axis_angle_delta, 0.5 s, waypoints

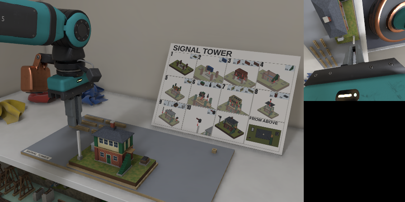R 520 -101 137, 0 0 -100, -99 16 0, 9. Camera -62 -475 450, 89 27 -36, 29 -96 2

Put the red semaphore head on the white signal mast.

position: -0.2 -0.9 -1.1; rotation: -0.48 -0.46 -0.75 0.7; gripper: 0.0
